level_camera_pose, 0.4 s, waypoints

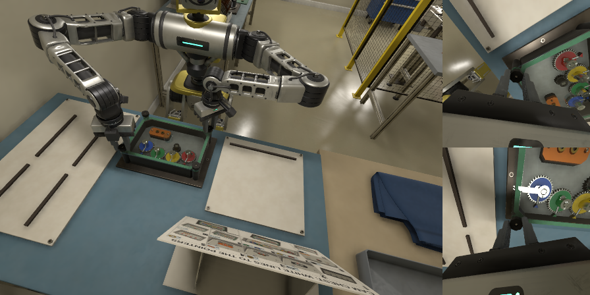R -269 604 466, 0 100 0, 99 0 11, 25. L 19 603 583, 0 100 0, -82 0 -57, 25. Base. Camera 692, 8 77 63, 99 -11 0
R433651367500600500599500511025 L505651396500600500418500443025 B500500500

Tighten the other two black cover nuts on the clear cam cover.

R433651367500600500574500433017 L505651396500600500403500523017
